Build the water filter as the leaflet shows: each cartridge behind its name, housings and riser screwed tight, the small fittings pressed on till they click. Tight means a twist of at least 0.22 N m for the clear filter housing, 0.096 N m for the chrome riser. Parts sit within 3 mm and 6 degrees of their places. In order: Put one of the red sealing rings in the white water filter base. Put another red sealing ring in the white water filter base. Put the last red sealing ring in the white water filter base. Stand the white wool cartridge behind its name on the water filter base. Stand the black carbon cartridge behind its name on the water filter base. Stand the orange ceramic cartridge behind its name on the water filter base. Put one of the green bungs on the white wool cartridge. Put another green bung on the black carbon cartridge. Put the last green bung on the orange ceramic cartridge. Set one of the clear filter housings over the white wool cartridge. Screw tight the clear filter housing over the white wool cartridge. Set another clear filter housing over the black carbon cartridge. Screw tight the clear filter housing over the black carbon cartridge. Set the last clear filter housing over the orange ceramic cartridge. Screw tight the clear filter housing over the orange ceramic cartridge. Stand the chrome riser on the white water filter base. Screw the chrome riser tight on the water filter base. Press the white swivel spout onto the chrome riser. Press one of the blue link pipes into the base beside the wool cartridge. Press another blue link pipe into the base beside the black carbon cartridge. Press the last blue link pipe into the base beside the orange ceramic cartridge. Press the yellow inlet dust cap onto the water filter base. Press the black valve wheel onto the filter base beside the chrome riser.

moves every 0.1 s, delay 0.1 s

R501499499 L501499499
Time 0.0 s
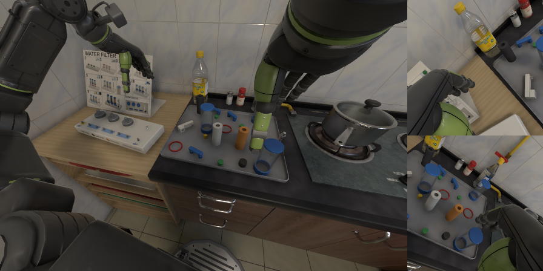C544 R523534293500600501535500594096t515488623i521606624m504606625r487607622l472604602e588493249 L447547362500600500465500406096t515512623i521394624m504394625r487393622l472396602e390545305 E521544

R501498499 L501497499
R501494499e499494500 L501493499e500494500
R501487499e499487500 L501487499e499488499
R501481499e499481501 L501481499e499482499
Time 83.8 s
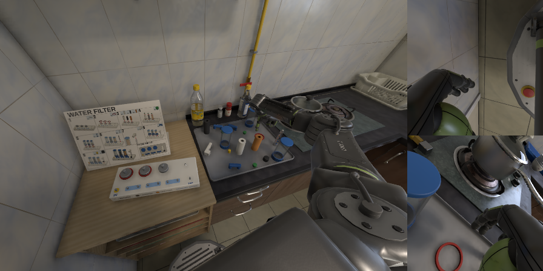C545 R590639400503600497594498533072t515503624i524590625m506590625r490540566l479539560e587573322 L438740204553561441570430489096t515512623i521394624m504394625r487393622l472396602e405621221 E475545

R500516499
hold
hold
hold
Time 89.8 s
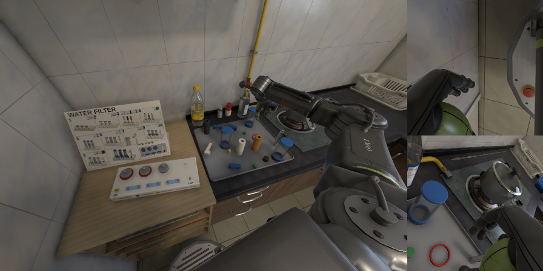C545 R574605393504600500575497566049t515515624i524579626m506579625r490540566l479539559e599559316 L438740204553561441570429489096t515512623i521394624m504394625r487393622l472396602e406622221 E475545

hold
hold
hold
R502507499500503500500t500494500i500505500m500506500
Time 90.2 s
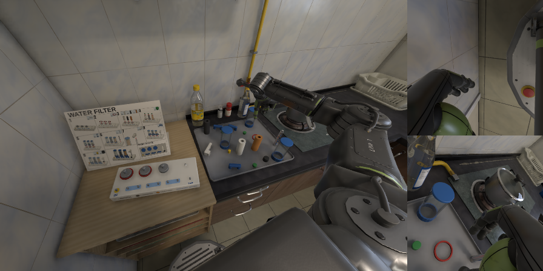C545 R573604393504600499574498567050t515515624i524579626m506579625r490540566l479539559e599559316 L438740204553561441570429489096t515512623i521394624m504394625r487393622l472396602e406622221 E475545

R505517500500506500500t500489500i500511500m500511500
R507528502501510500500
R509534504501513499500
R510536504500515499500
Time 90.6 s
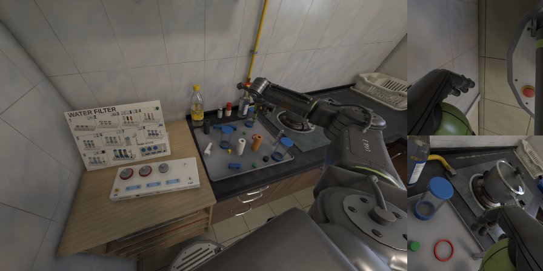C545 R575613394504600499581498559070t515505624i524589626m506589625r490540566l479539559e597563318 L438740205553561441570430489096t515512623i521394624m504394625r487393622l472396602e406622221 E475545

R510536504500517500500t500499500
R510536503501518500500
R510536503501517499500
R510535503501516499500e479514509
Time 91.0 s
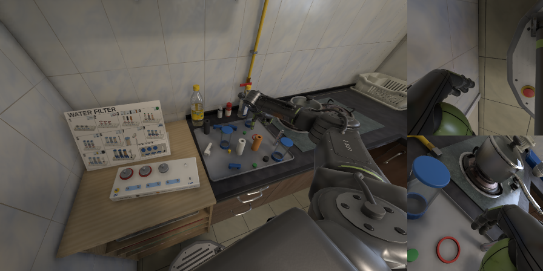C545 R579628396503600497592498539072t515503624i524590626m506590625r490540566l479539559e591568321 L438740204553561441570430489096t515512623i521394624m504394625r487393622l472396602e406622221 E475545

R509533503501514500500e478513510
R508526503501510500500
R506519502500507500500
R503509500
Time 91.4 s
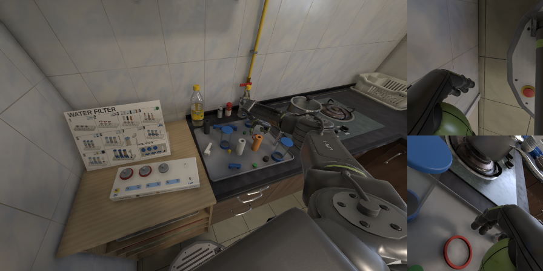C545 R584644398503600497598498518072t515503624i524590626m506590625r490540566l479539559e581575325 L438740204553561441570429489096t515512623i521394624m504394625r487393622l472396602e406622221 E475545

hold
hold
hold
R500500499501500499500
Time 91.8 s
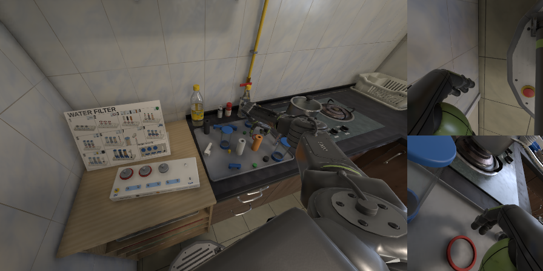C545 R584646398503600497599498517072t515503624i524590626m506590625r490540566l479539559e580576325 L438740204553561441570430489096t515512623i521394624m504394625r487393622l472396602e406622221 E475545

R501503500
R500504499
R500504499
R500503499
